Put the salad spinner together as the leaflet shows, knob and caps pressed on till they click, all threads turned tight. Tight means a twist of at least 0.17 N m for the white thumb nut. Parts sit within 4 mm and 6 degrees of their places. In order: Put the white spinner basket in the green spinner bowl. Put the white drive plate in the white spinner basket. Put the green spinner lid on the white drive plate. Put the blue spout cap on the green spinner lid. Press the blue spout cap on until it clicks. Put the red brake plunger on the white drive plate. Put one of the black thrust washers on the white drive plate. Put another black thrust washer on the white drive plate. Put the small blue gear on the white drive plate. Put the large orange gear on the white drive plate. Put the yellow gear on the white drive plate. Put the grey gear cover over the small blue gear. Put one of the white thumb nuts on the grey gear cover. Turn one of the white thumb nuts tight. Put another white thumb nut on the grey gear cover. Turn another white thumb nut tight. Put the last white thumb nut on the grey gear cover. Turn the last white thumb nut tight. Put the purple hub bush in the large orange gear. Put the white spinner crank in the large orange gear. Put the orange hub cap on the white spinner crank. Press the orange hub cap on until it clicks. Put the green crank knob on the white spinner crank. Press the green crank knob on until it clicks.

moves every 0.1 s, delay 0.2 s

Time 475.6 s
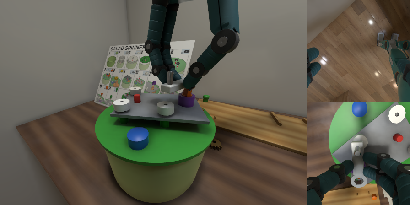C524 R510506288501600503429499570012t500485645i512514646m488513646e580458305 L390478224500600500595500530113t500565646i512436647m488436647e385437151 E482524

hold
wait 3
R500501500500499500500
R500503500
R500504500
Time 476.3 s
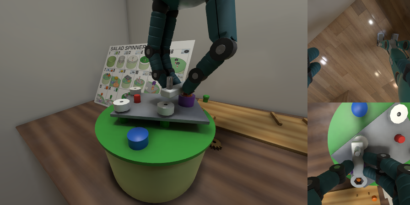C524 R510507288501600503428498570012t500485645i512514646m488513646e580458305 L390478224500600500595500530113t500565646i512436647m488436647e385437151 E482524

R500504500
R500505500
R500506500
hold
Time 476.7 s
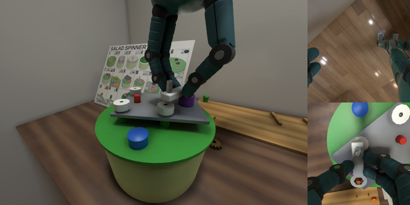C524 R510509288501600503428499569012t500485645i512514646m488513646e580459305 L390478224500600500595500530113t500565646i512436647m488436647e385437151 E482524

R500501500
hold
hold
Rt500504498i500498499m500497499
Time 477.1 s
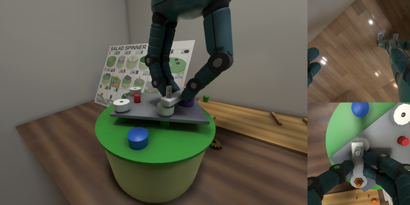C524 R510510288501600503428499569012t500485645i512514646m488513646e580460305 L390478224500600500595500530113t500565646i512436647m488436647e385437151 E482524

Rt500499500i500499500m500499500
Rt500498500i500501500m500501500
Rt500497500i500503500m500503500
Rt500497500i500504500m500504500
Rt500497500i500504500m500504500
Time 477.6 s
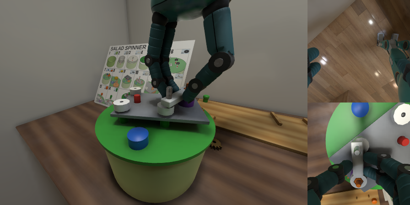C524 R510510288501600503428499569016t500482645i512515646m488514646e580460305 L390478224500600500595500530113t500565646i512436647m488436647e385437151 E482524

Ri500503500m500504500
Ri500502500m500503500
R500494500t500499500i500502500
R500482500
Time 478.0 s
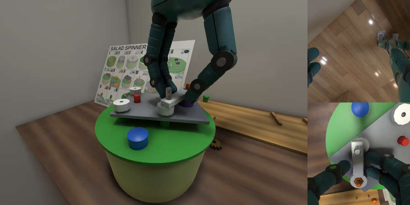C524 R510510288501600503428499569023t500479645i512519646m488519646e580460305 L390478224500600500595500530113t500565646i512436647m488436647e385437151 E482524

R507472502500498500500t500498500i500502500m500502500
R519467504500495500500m500502500
R532471506500493500500
R543483507499492500500m500501500
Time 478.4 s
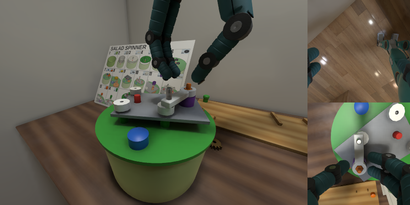C524 R514499289501600503426498567026t500478645i512521646m488521647e584454303 L390478224500600500595500530113t500565646i512436647m488436647e385437151 E482524

R549494509499491500500
R550501509500490500500
R549504509500489499500
R549506509499488499500
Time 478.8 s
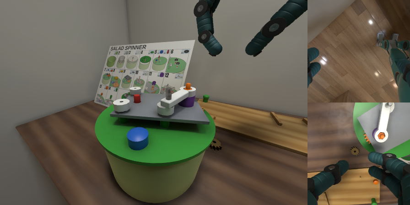C524 R534495292500600503417498556027t500477645i512521646m488522647e606452292 L390478224500600501595500530113t500565646i512436647m488436647e385437151 E482524

R549506510499488500500
R549506512500488500500
R546507518500487499500
R540508527500487499500
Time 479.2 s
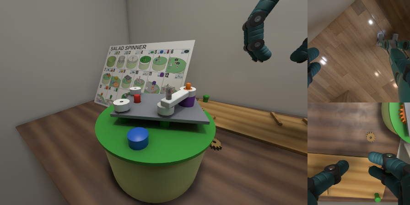C524 R556497296500600502408499540027t500477645i512521646m488522647e626449272 L390477224500600501595500530113t500565646i512436647m488436647e385437151 E482524

R525508537500487500500
R505507544500487500500e492511521
R488506547500487500500
R477504546501488500500
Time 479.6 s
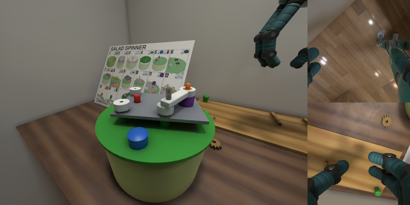C524 R567501311500600500402500522027t500477645i512521646m488522647e628449269 L390478224500600501595500530113t500565646i512436647m488436647e385437151 E482524

R471504543501489499500
R469505542501490499500
R469509541500491500500
R471514539500492500500
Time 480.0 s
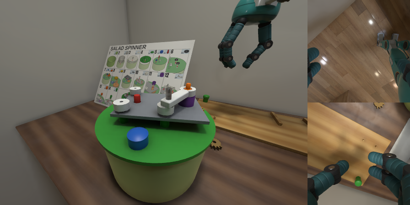C524 R557503331500600500400500505027t500477645i512521646m488522647e615458287 L390477224500600500595500530113t500565646i512436647m488436647e385437151 E482524

R478518530501493500500
R486521517
R494516506501498500500
R498508501501499500500
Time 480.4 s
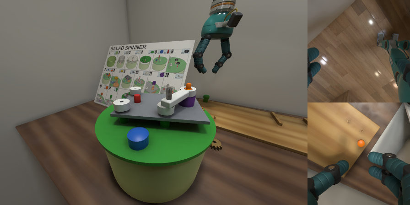C524 R548510343500600499400500495027t500477645i512521646m488522647e603465296 L390477224500600500595500530113t500565646i512436647m488436647e385437151 E482524

hold
hold
hold
R500512500
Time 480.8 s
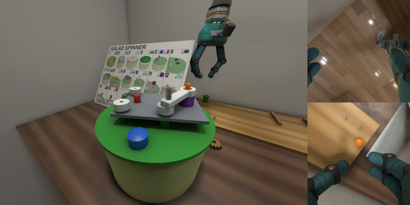C524 R547512344500600500400500494027t500477645i512521646m488522647e603466296 L390477224500600501595500530113t500565646i512436647m488436647e385437151 E482524

R500525501
R500533501
R500535501
R499536500e501512499
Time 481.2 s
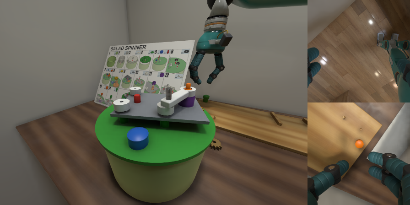C524 R547523344500600500400500494027t500477645i512521646m488522647e603470296 L390478224500600500595500530113t500565646i512436647m488436647e385437151 E482524

R500535500
R500533500
R500531500
R500527500
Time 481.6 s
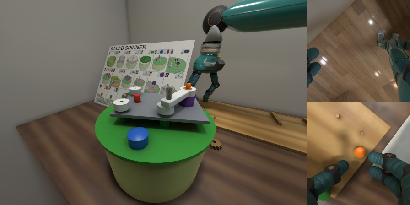C524 R547537344500600500400500494027t500477645i512521646m488522647e603476296 L390477224500600500595500530113t500565646i512436647m488436647e385437151 E482524

R500521500
R500512500
hold
R500502500
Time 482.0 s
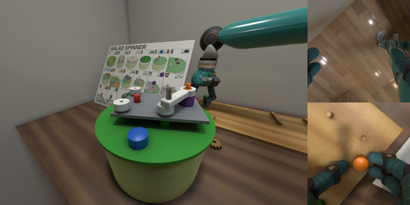C524 R547546344500600500400500494027t500477645i512521646m488522647e603480296 L390477224500600501595500530113t500565646i512436647m488436647e385437151 E482524

Rt500503500i500497500m500496500
Rt500509500i500491500m500495500
Ri500496500
Rt500504500i500496500m500495500
Rt500499500i500501500m500495500
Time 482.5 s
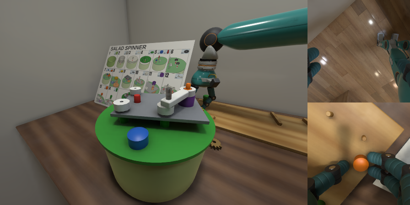C524 R547546345500600500400500494019t500481645i512517646m488519647e603480296 L390478224500600500595500530113t500565646i512436647m488436647e385437151 E482524

Rm500495500
Rt500504499i500497499m500499499
Rt500509497i500494498m500497498
Rt500513496i500492498m500495498
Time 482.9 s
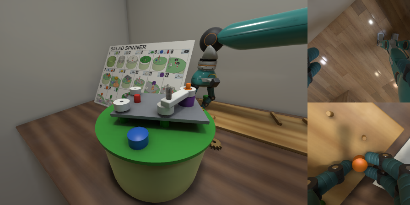C524 R547546345500600501400500494017t500482645i512516646m488514647e603480296 L390478224500600500595500530113t500565646i512436647m488436647e385437151 E482524

Rt500511497i500493498
Rt500509497m500494498
Ri500492498
hold
